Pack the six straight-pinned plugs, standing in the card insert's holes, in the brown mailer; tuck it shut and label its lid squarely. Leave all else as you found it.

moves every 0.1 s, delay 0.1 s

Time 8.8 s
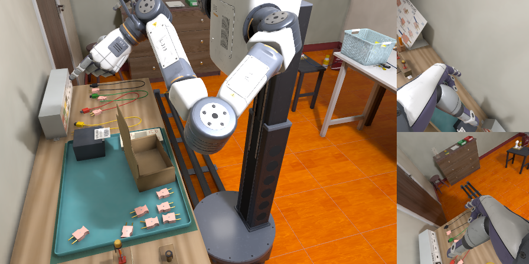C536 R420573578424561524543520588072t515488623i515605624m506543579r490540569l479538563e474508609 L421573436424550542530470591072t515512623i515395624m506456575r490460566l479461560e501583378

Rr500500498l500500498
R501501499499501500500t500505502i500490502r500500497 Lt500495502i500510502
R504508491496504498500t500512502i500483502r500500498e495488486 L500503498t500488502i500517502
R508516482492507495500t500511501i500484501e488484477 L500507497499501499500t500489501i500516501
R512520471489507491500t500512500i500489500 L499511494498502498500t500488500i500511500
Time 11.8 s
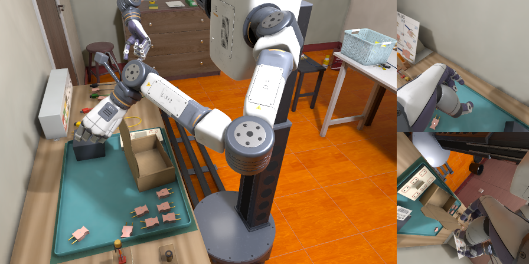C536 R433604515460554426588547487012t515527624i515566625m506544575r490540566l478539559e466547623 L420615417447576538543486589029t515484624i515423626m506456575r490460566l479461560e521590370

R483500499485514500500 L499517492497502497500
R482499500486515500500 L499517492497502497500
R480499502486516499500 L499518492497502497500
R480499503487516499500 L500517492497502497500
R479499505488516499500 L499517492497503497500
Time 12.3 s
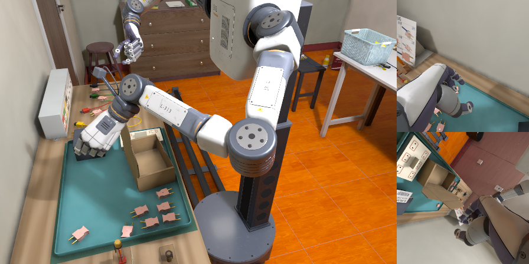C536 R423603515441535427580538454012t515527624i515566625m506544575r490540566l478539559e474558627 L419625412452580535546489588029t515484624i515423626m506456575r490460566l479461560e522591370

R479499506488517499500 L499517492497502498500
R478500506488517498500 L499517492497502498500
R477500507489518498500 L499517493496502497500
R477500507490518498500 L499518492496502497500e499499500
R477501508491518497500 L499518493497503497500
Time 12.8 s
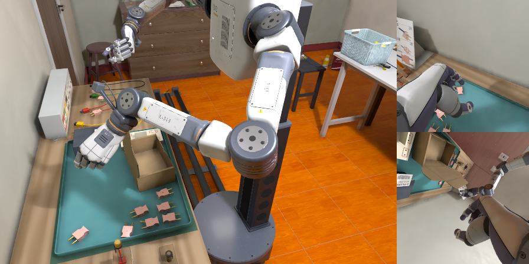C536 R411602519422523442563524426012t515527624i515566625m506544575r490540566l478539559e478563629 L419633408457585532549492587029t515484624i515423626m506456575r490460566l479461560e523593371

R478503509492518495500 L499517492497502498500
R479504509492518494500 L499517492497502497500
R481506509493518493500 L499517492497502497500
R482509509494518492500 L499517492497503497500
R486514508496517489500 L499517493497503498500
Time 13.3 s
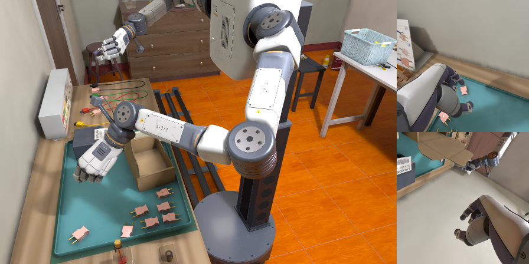C536 R399604525409525468534506406012t515527624i515566625m506544575r490540566l478539559e477567628 L419643404464588529553494585029t515484624i515423626m506456575r490460566l479461560e523594371

R490517505497516487500 L499517492497502498500
R496521503498514485500 L499517492497502497500
R503526500499512483500 L499517492497502497500
R510532497501509481500 L499517493496502497500
R516534493502505480500 L500518493496502497500
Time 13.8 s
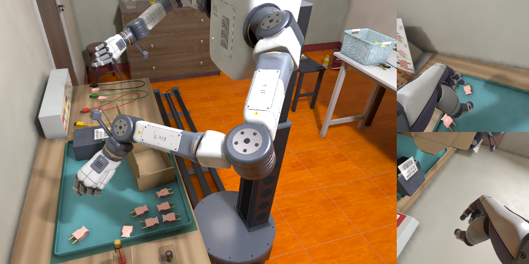C536 R396615528412546489510496401012t515527624i515566625m506544575r490540566l478539559e473571626 L418652400469592526556496583029t515484624i515423626m506456575r490460566l479461560e522596373

R521537489502502480500 L500518492497502497500e497501501
R525538487502500480500 L499517492497502498500e497500501
R529540485502499479500 L498516492497502498500
R531540484502497479500 L499516492497502497500
R532541482501496479500 L499516493497502497500
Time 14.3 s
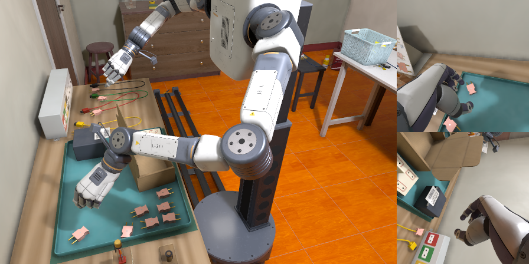C536 R409636521434574493507497400012t515527624i515566625m506544575r490540566l478539559e468580621 L418661396474594521559498581029t515484624i515423626m506456575r490460566l479461560e520597374

R533541481500495480500 L499515494497502498500
R534541480499495480500 L500513495498502498500
R534540480499495481500e494526484 L500511495498502498500
R533540480499495482500 L500510495
R531539481498494484500 L499509496498501499500
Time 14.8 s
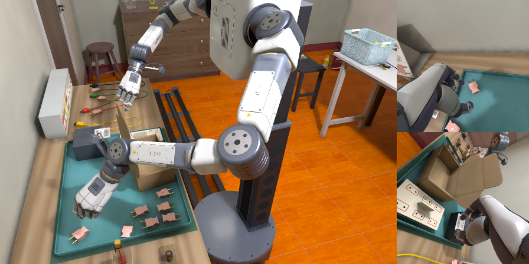C536 R425655512460591489513493401012t515527624i515566625m506544575r490540566l478539559e465590616 L418667393478596518562499579029t515484624i515423626m506456575r490460566l479461560e519598375

R524534485498495488500 L499507497
R515526490499497493500 L499505498499501499500
R508515495499499496500 L500503498
hold
R501501501500500500500
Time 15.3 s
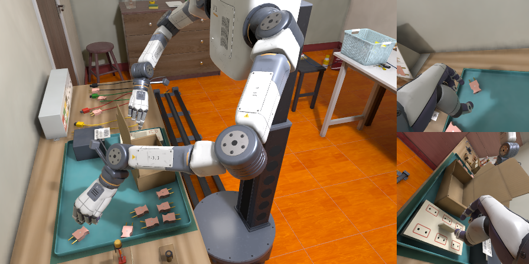C536 R436671505479596484518488402012t515527624i515566625m506544575r490540566l478539559e463599609 L418671391480597517563500578029t515484624i515423626m506456575r490460566l479461560e518599376

R500500501
hold
R499505500 L500501500
R499513500 L499501500
R499519500 L498502499
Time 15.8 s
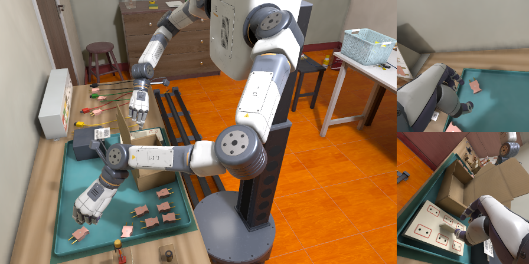C536 R436671505478596484518488402012t515527624i515566625m506544575r490540566l478539559e464599609 L418671391480597517563500578029t515484624i515423626m506456575r490460566l479461560e518599376

R499520500 L498502499
R499517499t500506500i500495500 L498502499
R499513500 L498502499
R499508500 L497502499
Rt500504500i501495500 L497502500
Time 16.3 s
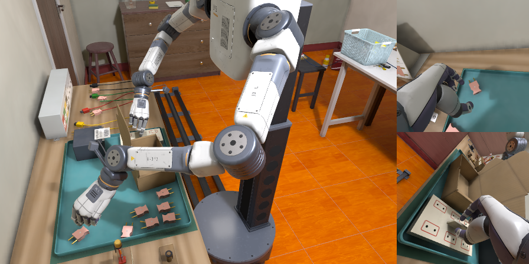C536 R436680505479596484518488402007t515531624i515563625m506544574r490540566l478539559e464603606 L417672391480597517563500578029t515484624i515423626m506456575r490460566l479461560e518600376

R500501500t500504500i501495500 L497502500
Rt500504500i501495500 L497502499
Rt500504500i500495500 L497503499
Rt500504500i500495500 L497503499
L497503499
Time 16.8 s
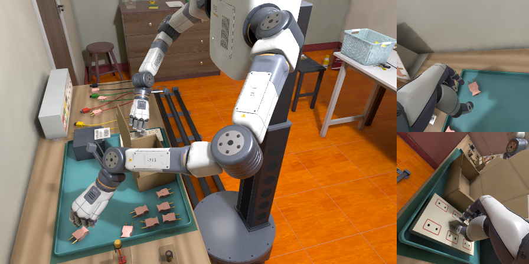C536 R436681505479596484518488402000t515537624i516557626m506544574r490540566l478539559e464603606 L415673390480597517563500578029t515484624i515423626m506456575r490460566l479461560e516600377

Rt501505498i501495498m500500499r500500499 L497503498
R500498500t501510496i502490496m500500497r500500497l500501498 L497504499
R500494500t502515494i503486494l501500497 L496504499
R500488500t501514495m500500497r500500497l501501497 L496504499
R500483500t501514495m500500497r500500497l501501498 L496503499
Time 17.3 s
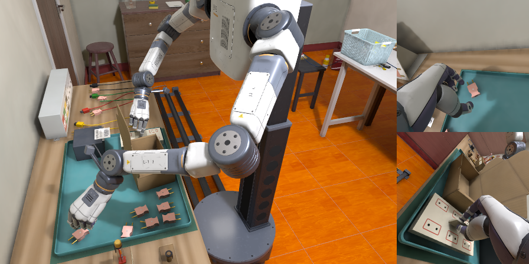C536 R436679505478596484518488402000t515539624i517554625m506544572r490540564l479539557e464602607 L413675390480597517563500578029t515484624i515423626m506456575r490460566l479461560e514601379

R498476502501502498500m500500497r500500497l501500498 L497502499
R493467508503505496500m500500497r500500497l500500498 L497502498
R490464511506509495500 L496503498
R491465512507513493500t502514495m500500497r500501497l500500498 L496503499
R495470507508515493500 L496502500
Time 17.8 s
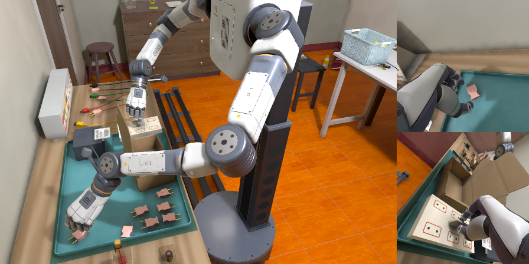C536 R434667508482598489511491401000t515539624i518554625m506544568r490540560l479540554e463596610 L412676389480597517563500578029t515484624i515423626m506456575r490460566l479461560e513602380

R499476502508517494500m500500497r500501498l500501498 L497502499
R504481495507518496500 L497502499
R507485490506519497500m500501497r499501498 L497503498
R511489485505519499500 L497503499
R513493480504519500500r500501499l500501499 L497503499
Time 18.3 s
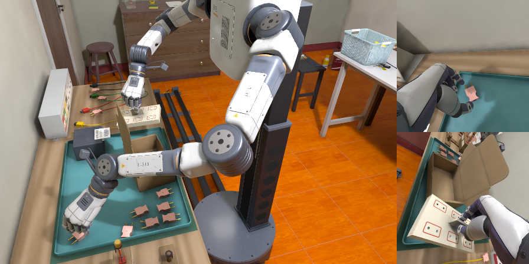C536 R434655509490599505481503402000t515539624i518554625m506544564r490541557l478541552e462597609 L410677389480597517563500578029t515484624i515423626m506456575r490460566l479461560e512602381

R515496476503519501500 L498502500
R516499472502519503500t503514495r500502499 L498502499
R517502469502520504500 L498502499
R517504467501520505500 L498503499
R515506466500519506500 L498503499e496498501
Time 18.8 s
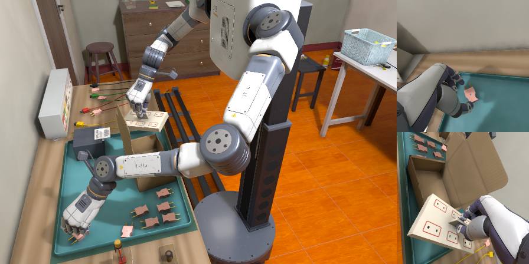C536 R442654495491599514446507416000t516539624i518554625m506545563r490543556l478542551e463618589 L409679388480597517563500578029t515484624i515423626m506456575r490460566l479461560e510603382

R514507465500518507500 L498503499499499500500
R512508466499518507500
R509509466498518507500 L499502500
R507509467498519507500e515520452 L499502500
R505508468498518507500e513515454 L499502500
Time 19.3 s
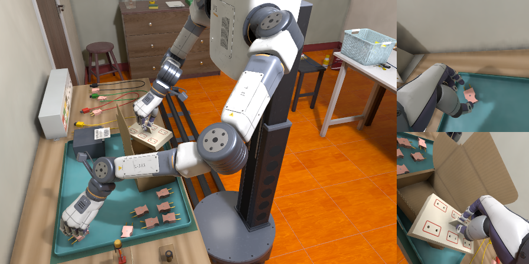C536 R448657480485598516424499435000t516539624i518554625m506545563r490543556l478542551e468631569 L408680388480597516562500578029t515484624i515423626m506456575r490460566l479461560e509603383

R503506470498518507500 L499502500
R501505474498517506500 L500502500
R501502479498515504500 L500502500
R501500484499512502500
R501499490500508501500 L500501500
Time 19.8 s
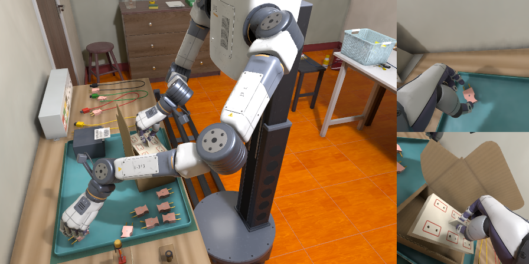C536 R449660466481597518409489461000t516539624i518554625m506545563r490543556l478542551e475636548 L408681388480597516562500578029t515484624i515423626m506456575r490460566l479461560e509603384

R500499496500504501500
hold
hold
hold
R501506500500503502500 L500502500
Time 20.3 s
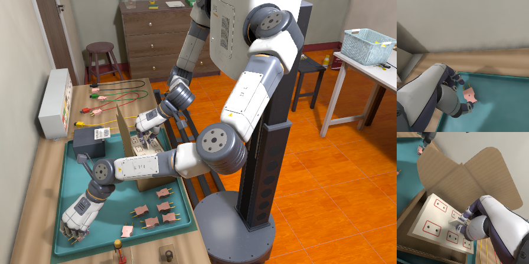C536 R449660463481596519406487468000t516539624i518554625m506545563r490543556l478542551e477637543 L408681388480597516562500578029t515484624i515423626m506456575r490460566l479461560e509603384

R501512500501505504500 L500505500
R502521500501504503500 L500508501
R501527500 L500509501
R500532501e504502506 L500509500
R500532501e503501505 L499508500
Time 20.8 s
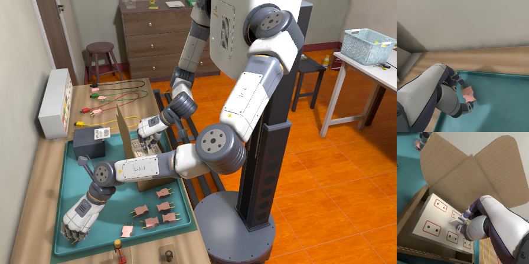C536 R449669463478595521405484473000t516539624i518554625m506545563r490543556l478542551e480638543 L408684388480597516562500578029t515484624i515423626m506456575r490460566l479461560e508605385

R500528500t504514495e503501503 L499508500
R500521500 L500508500
R500514500 L500507500501500500500
R500508500 L500506500
hold
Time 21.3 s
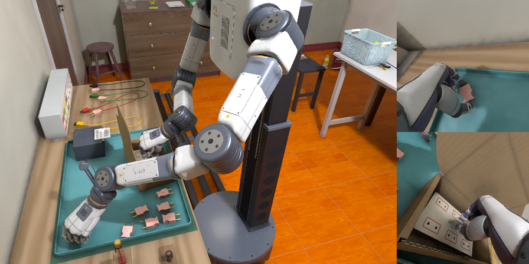C536 R449680463478595521405484473000t517538624i518554625m506545563r490543556l478542551e481638544 L407688388480597516562500578029t515484624i515423626m506456575r490460566l479461560e507606387

hold
hold
Rt501507498i500493498 Lt500495500i500506500
Rt499500500i500499500
Rt500498500i500502500 Li500506499
Rt500496500i500504500 Lt500496500i500506499
